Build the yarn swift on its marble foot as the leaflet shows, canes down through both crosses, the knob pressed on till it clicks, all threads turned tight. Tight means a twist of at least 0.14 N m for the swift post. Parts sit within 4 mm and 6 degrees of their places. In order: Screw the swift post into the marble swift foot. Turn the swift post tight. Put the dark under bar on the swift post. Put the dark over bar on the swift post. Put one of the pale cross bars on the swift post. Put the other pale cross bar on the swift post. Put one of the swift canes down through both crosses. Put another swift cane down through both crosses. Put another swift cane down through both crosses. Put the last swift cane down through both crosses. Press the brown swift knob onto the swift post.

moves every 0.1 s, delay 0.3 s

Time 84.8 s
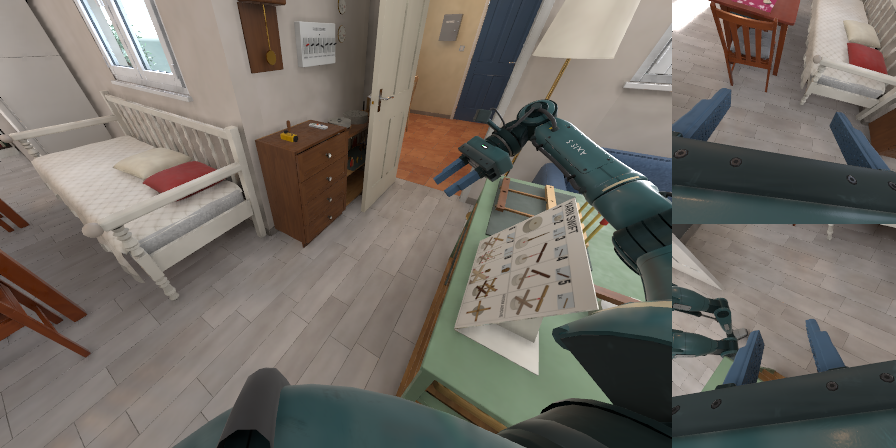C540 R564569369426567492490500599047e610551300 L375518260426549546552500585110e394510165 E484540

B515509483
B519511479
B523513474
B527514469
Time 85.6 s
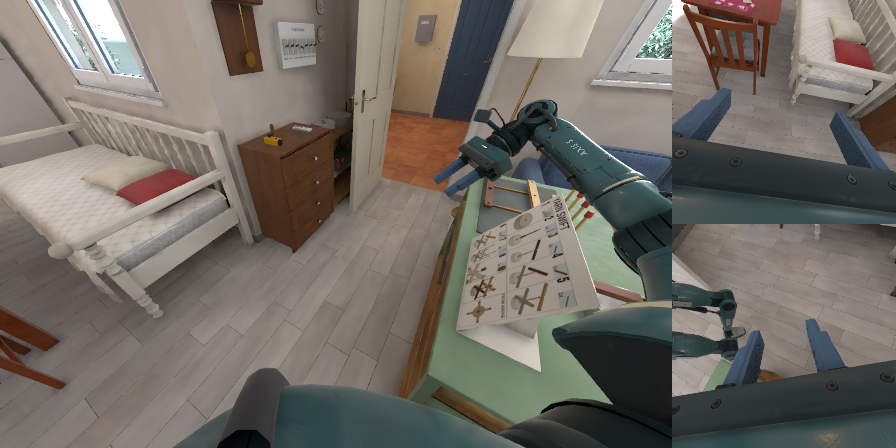C540 R564569369426567493490500599047e610551301 L375517260426549546552500585110e394510166 E484540

B545523449
B548525445
B552526441
B554528438
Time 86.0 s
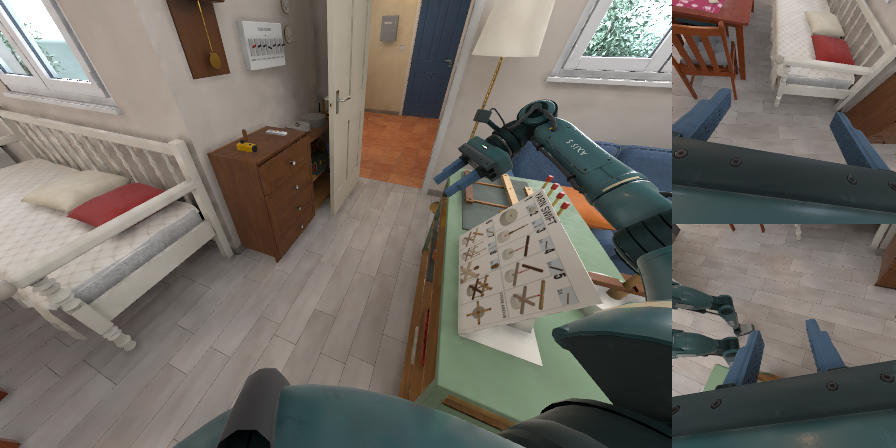C540 R564569369426567493490500599047e610551301 L375518260426549546552500585110e394510166 E484540

B556529436
B559530434
B562530431
B564531428
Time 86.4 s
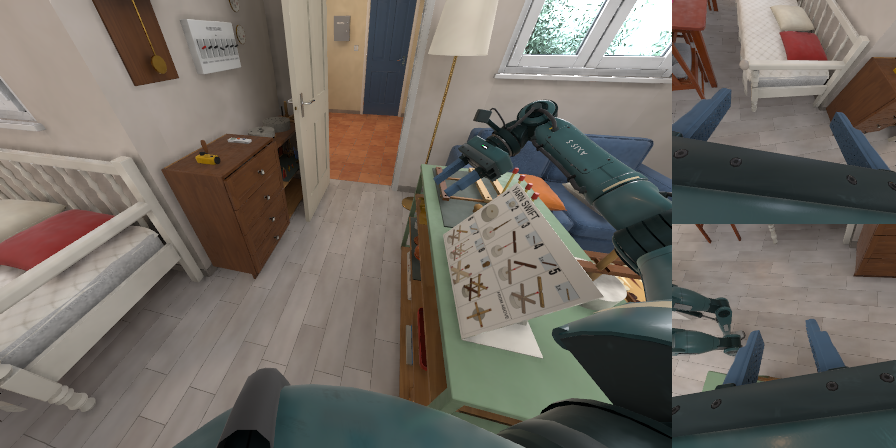C540 R564569369426567493490500599047e610551301 L375518260426549546552500585110e394510166 E484540

B564532427
B566533425
B567533424
B569534423
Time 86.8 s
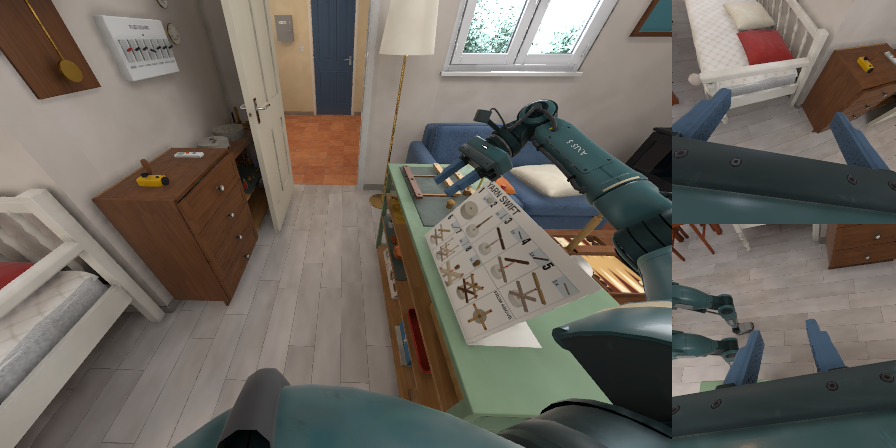C540 R564569369426567493490500600047e610551301 L375518260426549546552500585110e394510165 E484540

B569534423
B569534422
B569533422
B569534422
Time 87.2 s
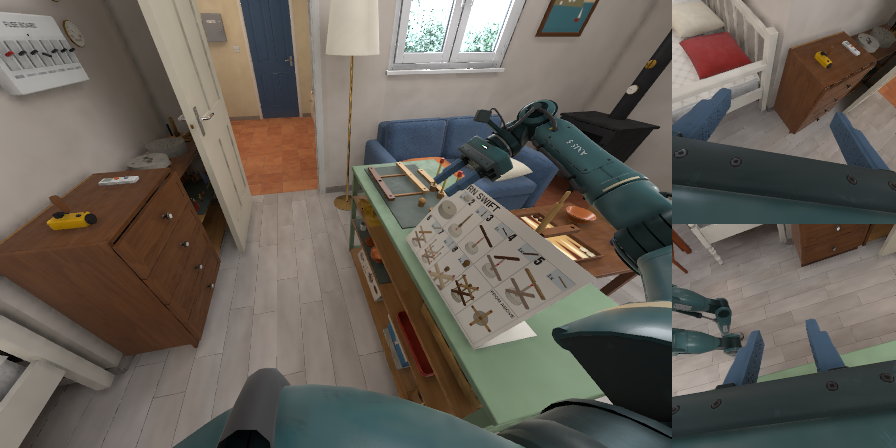C540 R564569369426567493490500600047e610551301 L375518260426549546552500585110e394510166 E484540

B568533424
B567533424
B565532426
B565532426
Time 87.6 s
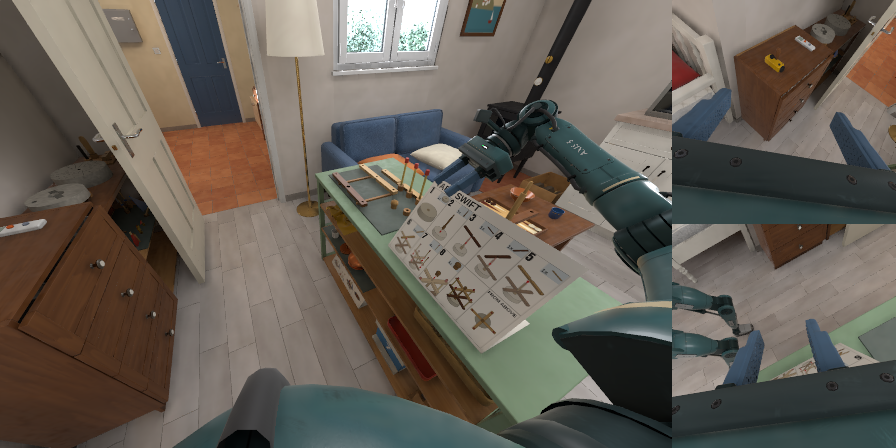C540 R564569369426567493490500600047e610551301 L375518260426549546552500585110e394510165 E484540

B562531429
B560531432
B559530434
B556529436
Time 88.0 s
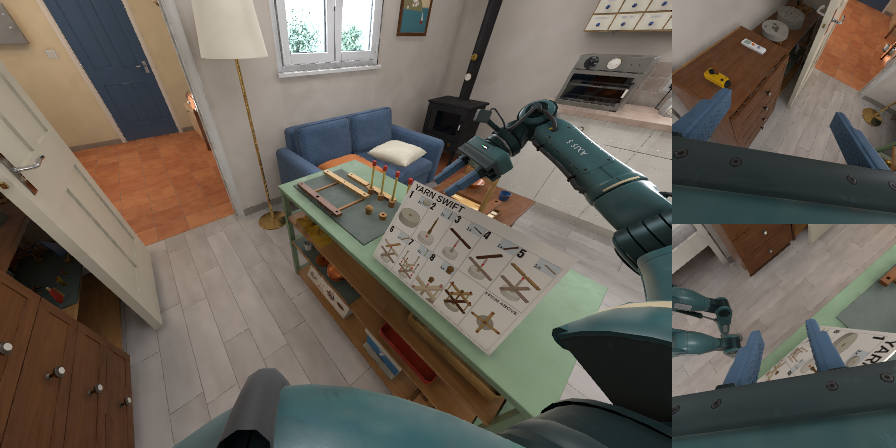C540 R564569369426567493490500600047e610551301 L375518260426549546552500585110e394510166 E484540

B554527439
B551526442
B548525445
B545524448
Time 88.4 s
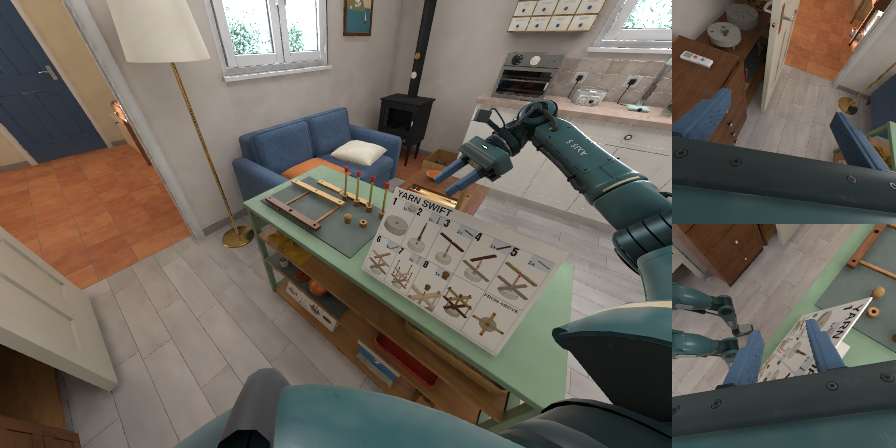C540 R564569369426567493490500599047e611551301 L375518260426549545552500585110e394510165 E484540

B541522453
B538520457
B534518461
B530516465
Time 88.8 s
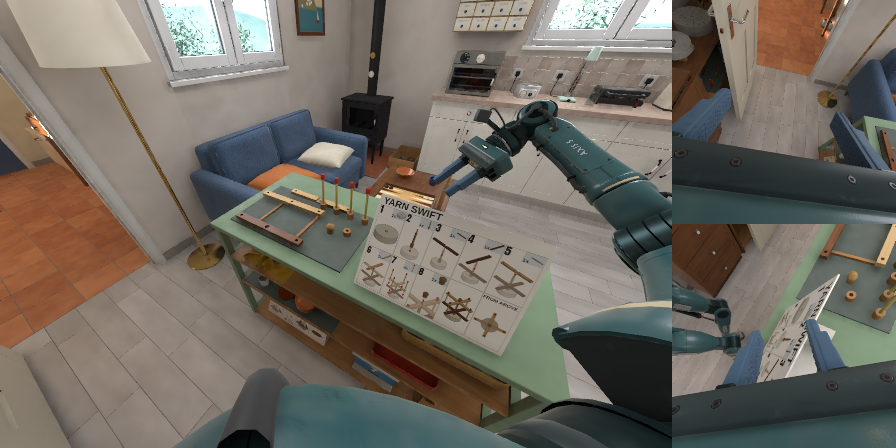C540 R564569369426567493490500599047e610551300 L375518260426549545552500585110e391510169 E484540

B526514470
B523512474
B519511479
B514509483
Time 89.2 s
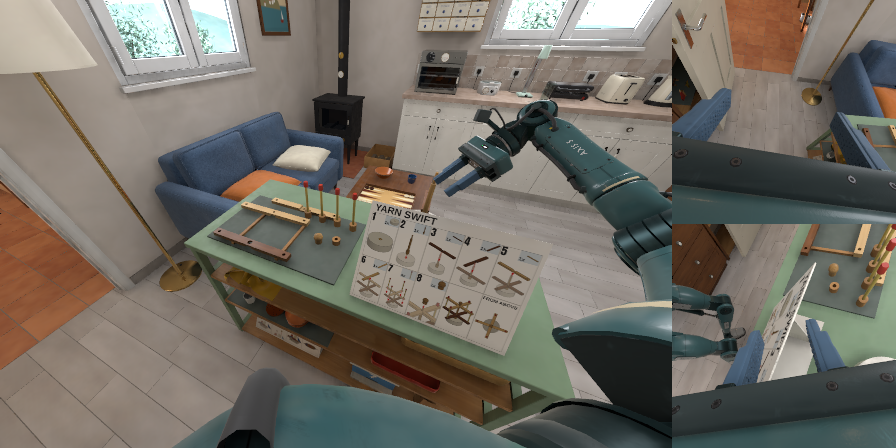C540 R564569369426567493490500599047e610551300 L375518260426549545552500585110e394510165 E484540

B510506488
B506503493
hold
B501502497
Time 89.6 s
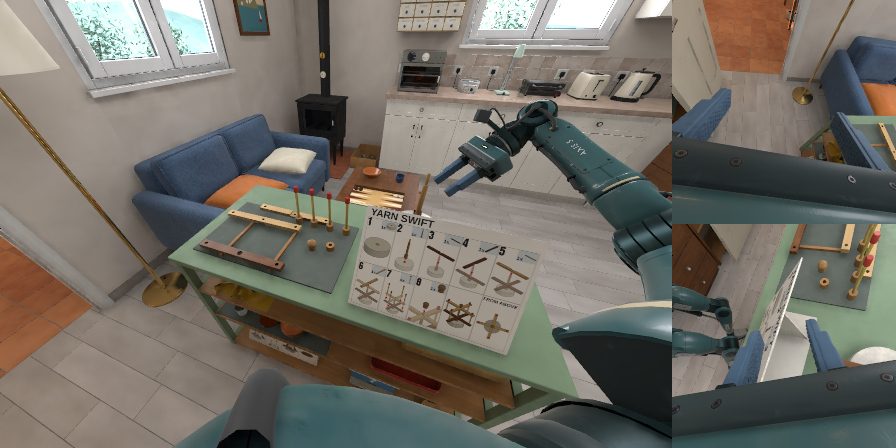C540 R564569369426567493490500599047e610551300 L375518260426549545552500585110e394510165 E484540

B502506494
B504510490
B506514487
B507517484
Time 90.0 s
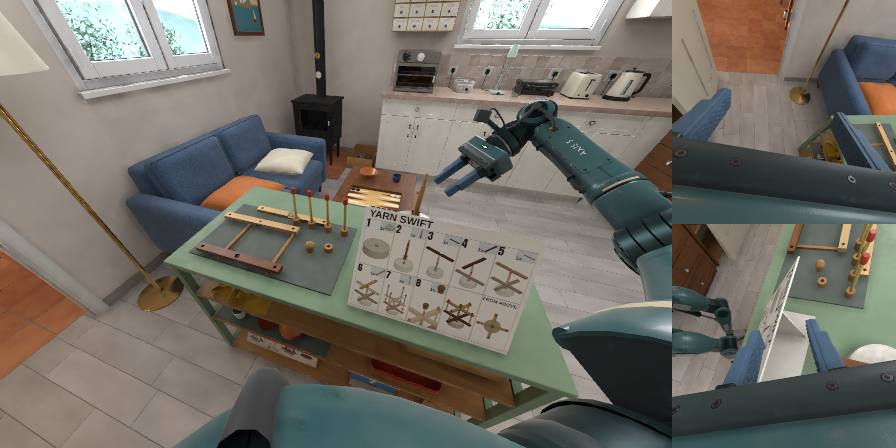C540 R564569369426567493490500599047e610551300 L375517260426549546552500585110e394510165 E484540

B509520480
B510523477
B511526474
B512529472
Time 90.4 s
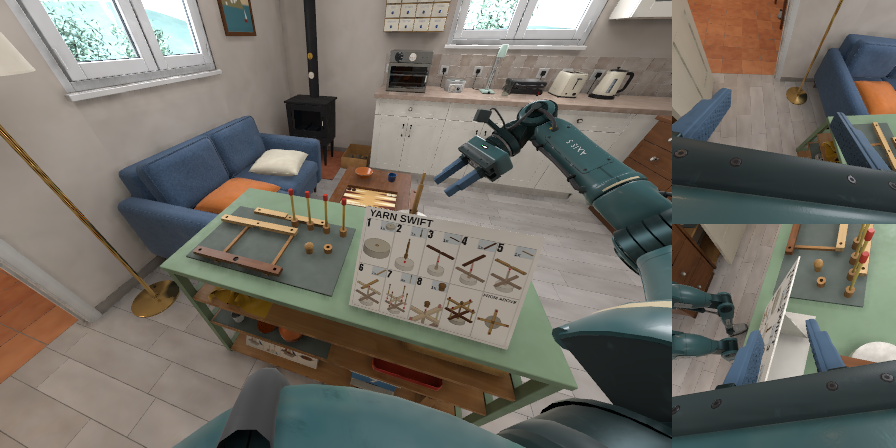C540 R564569369426567493490500599047e610551301 L375517260426549546552500585110e394510165 E484540

B513531470
B515534467
B516535465
B516537463
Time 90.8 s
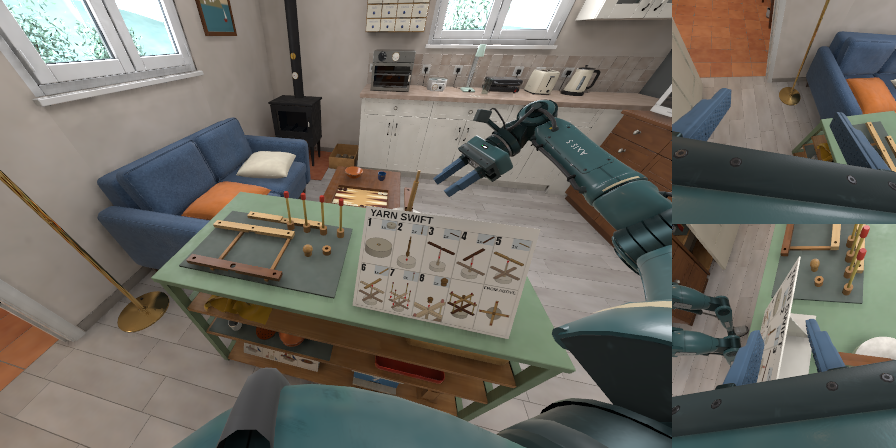C540 R564569369426567493490500599047e610551301 L375517260426549546552500585110e394510165 E484540

B516538463
B517538462
B517538462
B517539461
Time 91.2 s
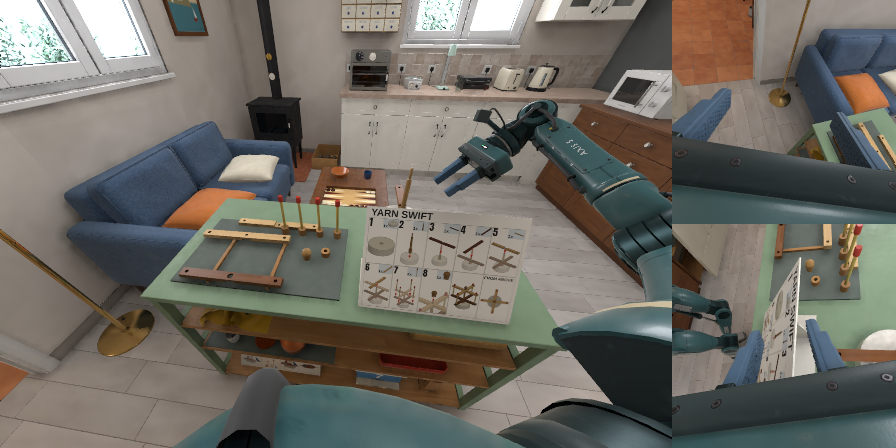C540 R564569369426567493490500599047e610551301 L375517260426549546552500585110e394510165 E484540

B517539462
B517538462
B517537463
B516536464
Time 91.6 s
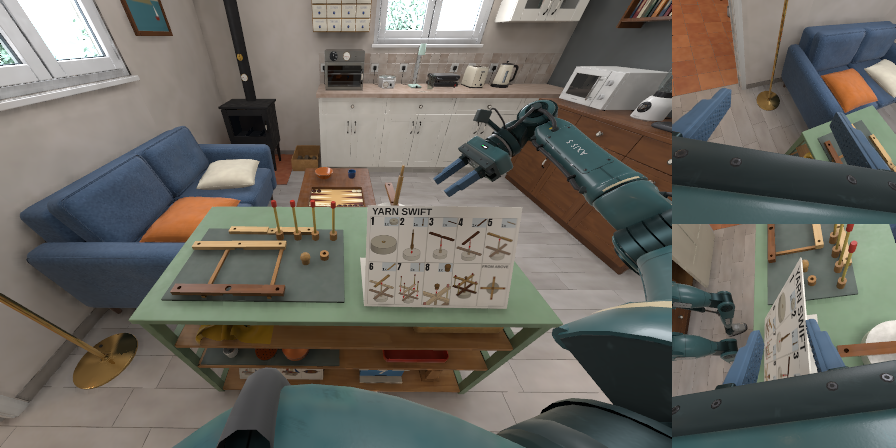C540 R564569369426567493490500599047e610551301 L375517260426549546552500585110e394510165 E484540

B515534466
B514532468
B513530471
B511527473
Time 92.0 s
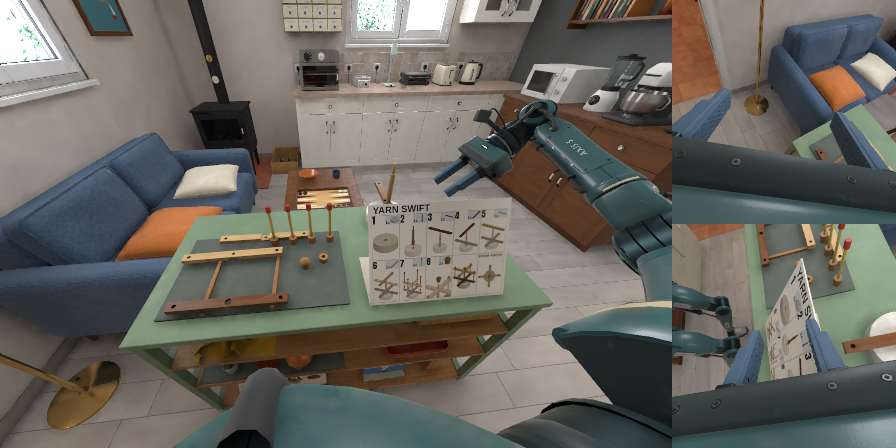C540 R564569369426567493490500599047e610551301 L375517260426549546552500585110e394510165 E484540

B510524476
B509522479
B508519482
B507515485
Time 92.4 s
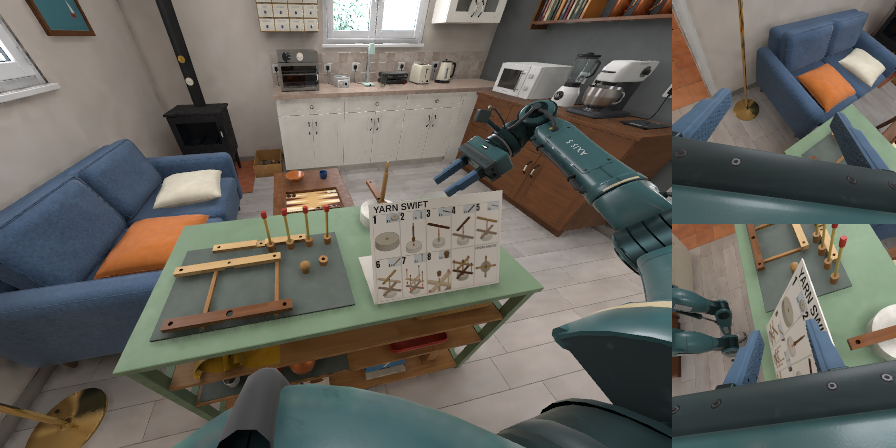C540 R564569369426567493490500599047e610551301 L375518260426549546552500585110e394510165 E484540

B505511488
R501500500 B503508492
B501504496
hold
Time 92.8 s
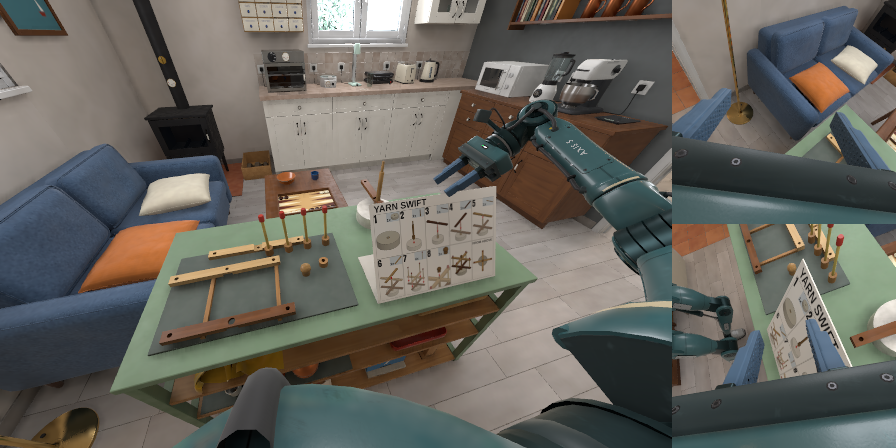C540 R564569369426567493490500599047e611551301 L375518260426549546552500585110e394510165 E484540

hold
hold
hold
hold
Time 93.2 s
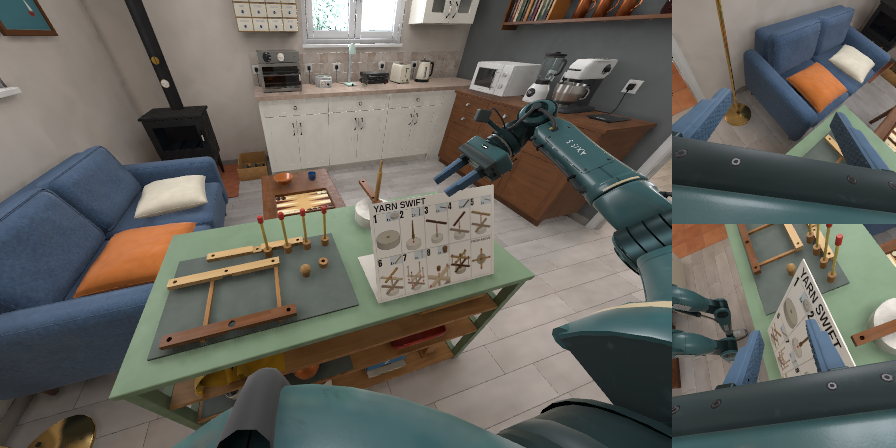C540 R564569369426567493490500599047e610551301 L375518260426549546552500585110e394510165 E484540

E508500
E531500
E564500
E598500
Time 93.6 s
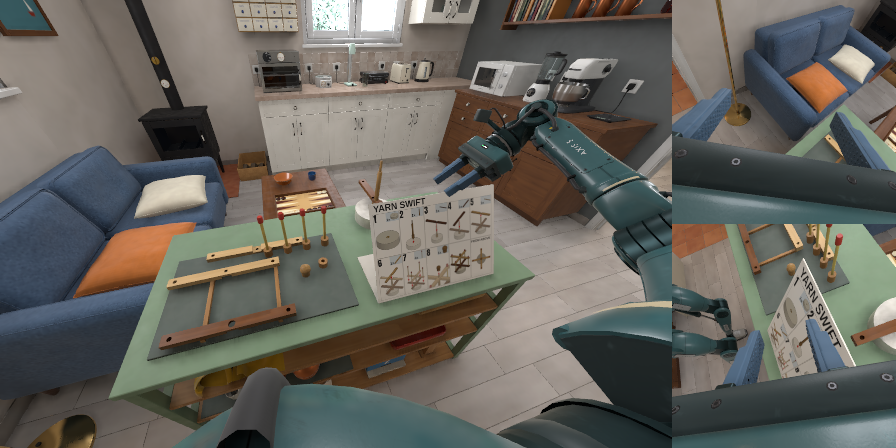C540 R564569369426567493490500599047e610551301 L375518260426549546552500585110e394510165 E484540

E622500
E631500
E624500
E601500
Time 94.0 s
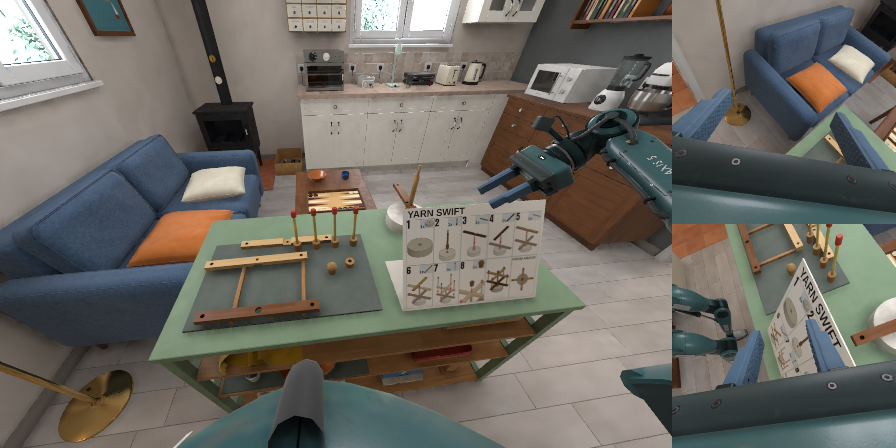C540 R592569353426567508511500599047e623551276 L384517286437549560569500572110e383510189 E497540

E566500
hold
hold
hold
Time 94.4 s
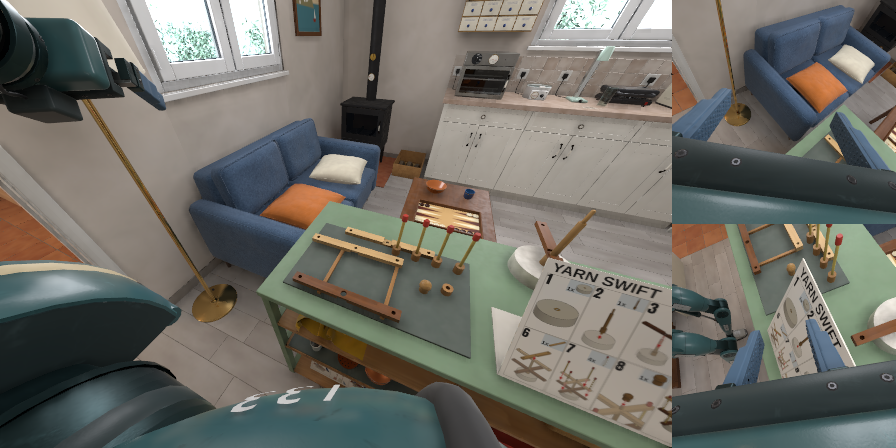C540 R643569289441567544560500580047e630551207 L430517337476549584596500527110e380510254 E527540

hold
hold
hold
L504499507500503500460
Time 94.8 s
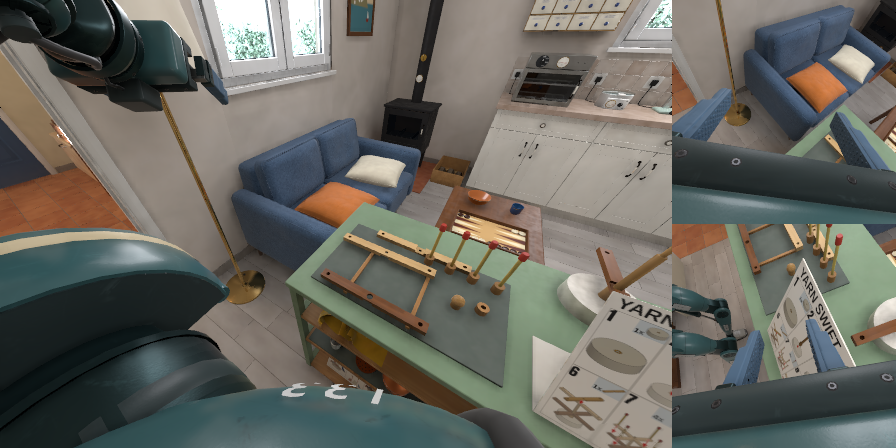C540 R649569272446567551569500572047e627551192 L443517344486549586599500516110e384510268 E534540

L508498515500507501460
L514497526499513501460
L519495534499517502460
L522495538499519502460
L522495538499519502500
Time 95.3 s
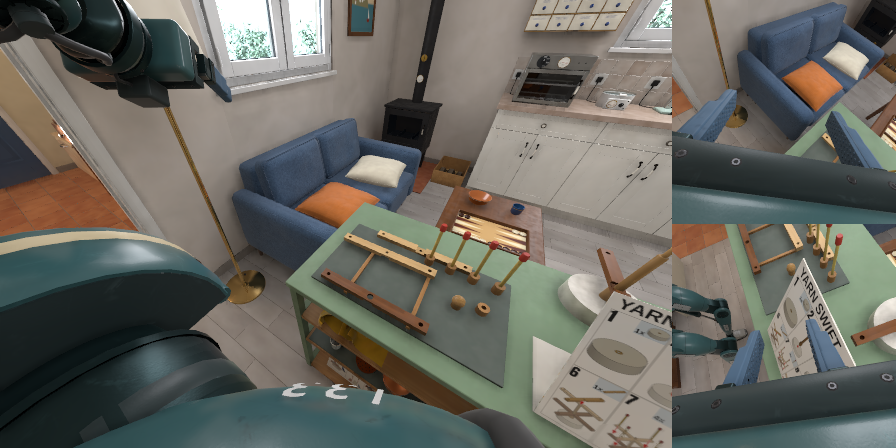C540 R649569272446567551569500572047e627551192 L445517349492549587600501509095e384511270 E534540

L523496537499520502500
L523499535500520502500
L523504530500520501500
L523511525499520501500
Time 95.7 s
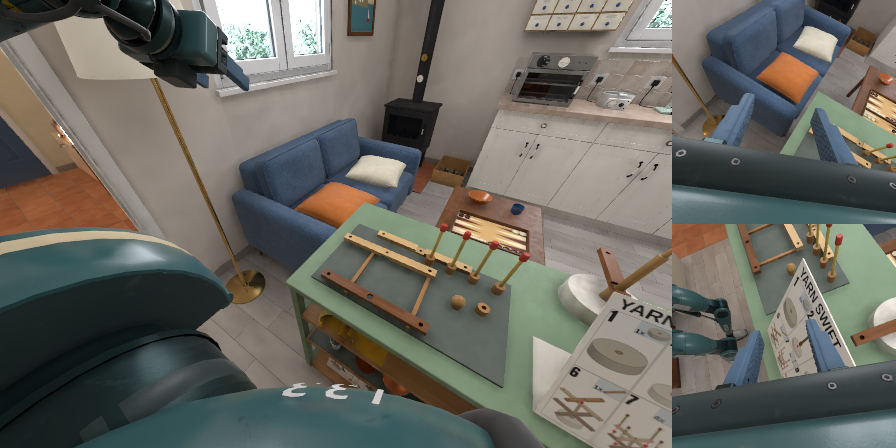C540 R649569272446567551569500572047e627551192 L454515364514552585598504482059e384514283 E534540

L523517519499520502500
L522521515500520502500
L522526511499520502500
L522530507499519501500
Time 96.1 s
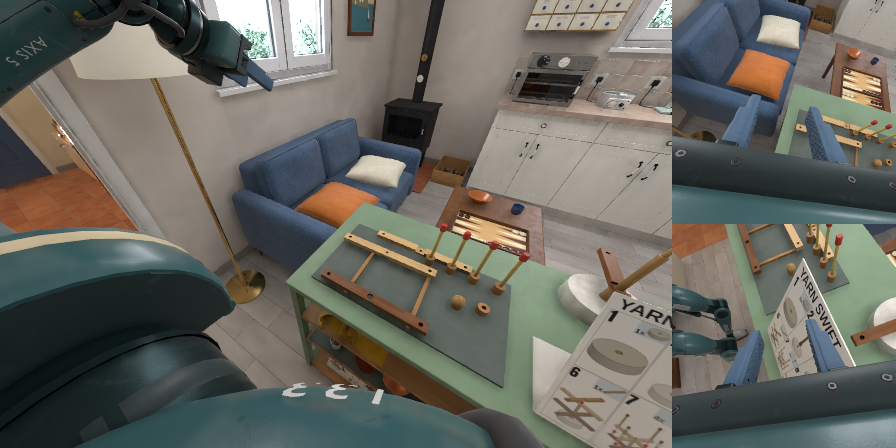C540 R649569272446567551569500572047e627551192 L464518376536554576589505454050e387521296 E534540

L522535504499519501500
L521537501499519502500
L521540499499520502500
L521543497499520502500
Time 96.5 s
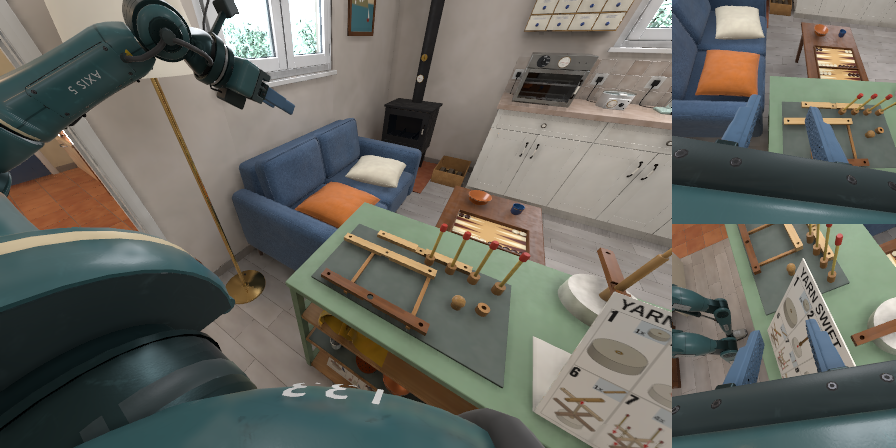C540 R649569272446567551569500572047e627551192 L473530381555556562572507430050e389529303 E534540

L521546495499520502500
L521547493499519502500
L520550490499519502500
L520551489499520502500
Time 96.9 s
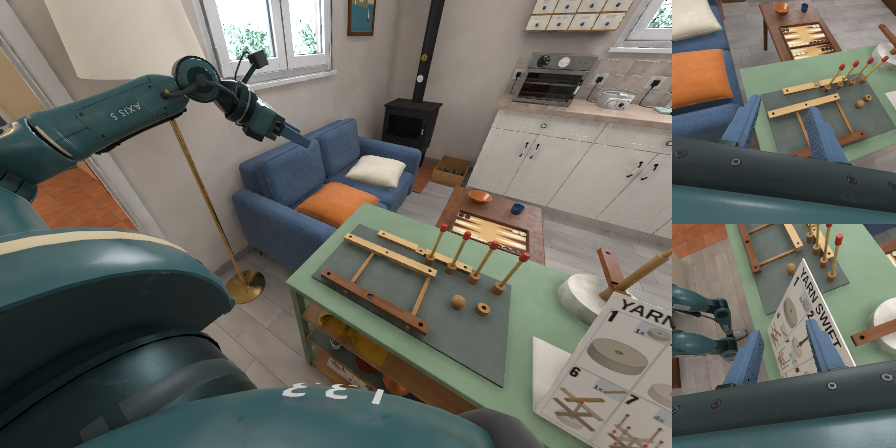C540 R649569272446567551569500572047e627551192 L482548380569559542548507413050e391533306 E534540

L520551489499520502500
L520551488499519502500
L520551487499519502500
L520551486499519502500
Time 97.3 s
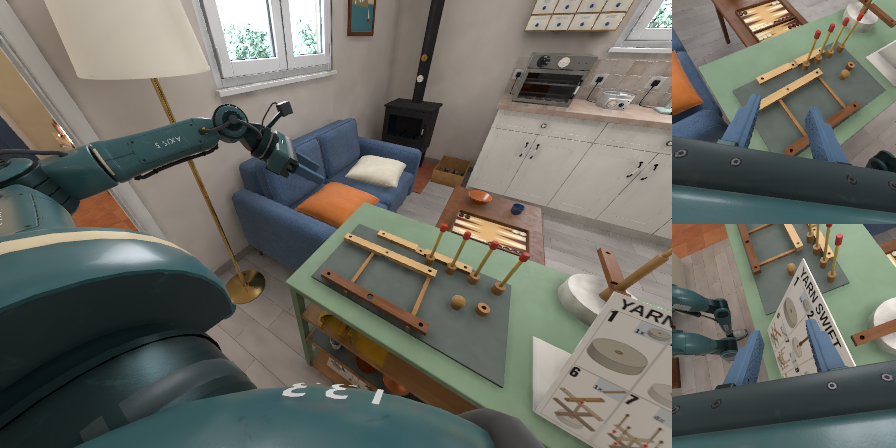C540 R649569272446567551569500572047e627551192 L491569376576562520521506402050e394540312 E534540

L519550485499519502500
L519549484499518502500
L519547483499518501500
L520547481499518502500
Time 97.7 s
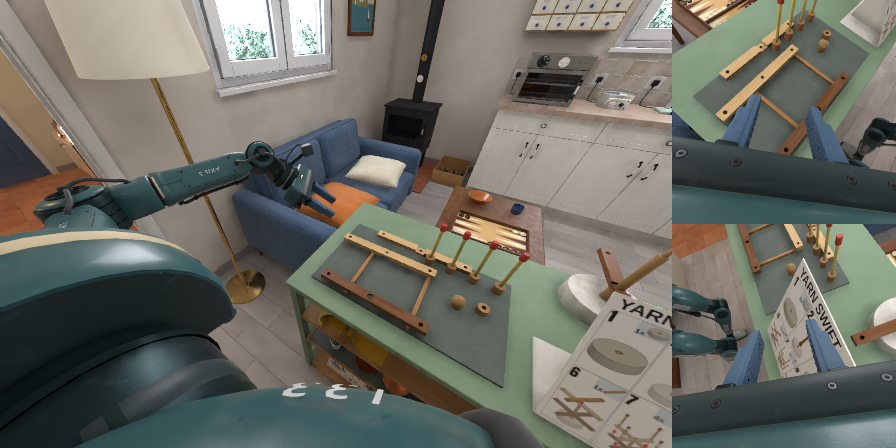C540 R649569272446567551569500572047e627551192 L498588371577564500496505400050e402554318 E534540

L520545478499517502500
L521542475499515502500
L522539470500514502500
L522535468500513501500
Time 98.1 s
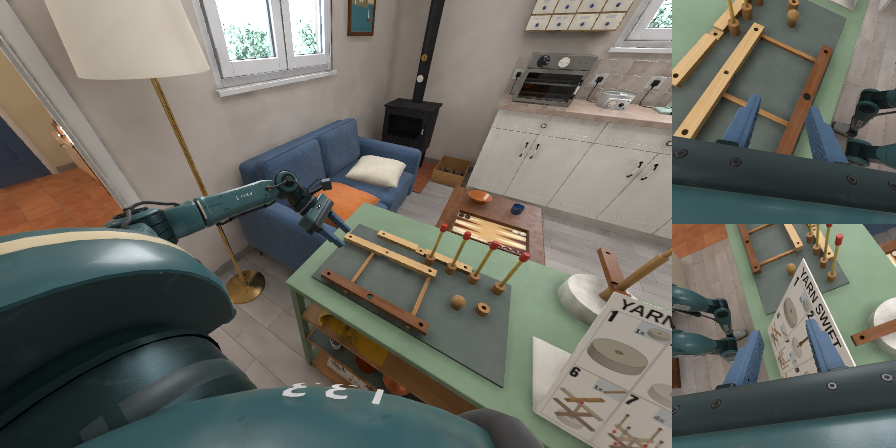C540 R649569272446567551569500572047e627551192 L508612362572565476466502406050e413567323 E534540

L517528474499510501500
L510518483499507501500
L505509492
hold
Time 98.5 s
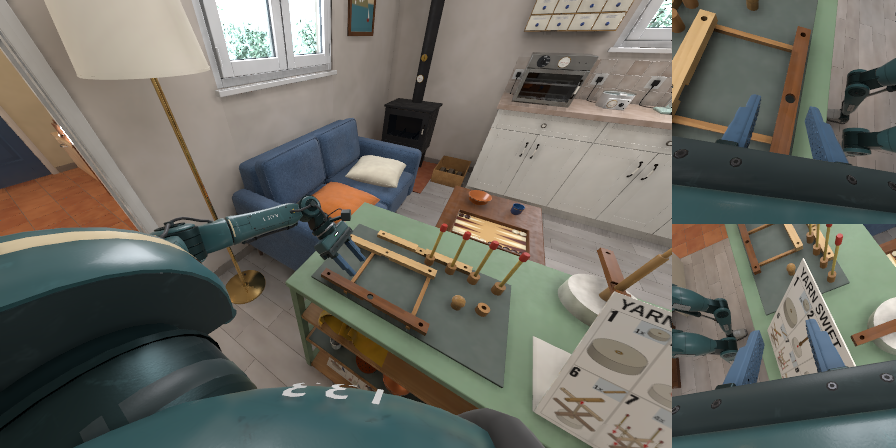C540 R649569272446567551569500572047e627551192 L517628349564566461448500415050e424577324 E534540

L500500500
hold
L500501500501500501500
L499506499502500503500
L499513498503499505500
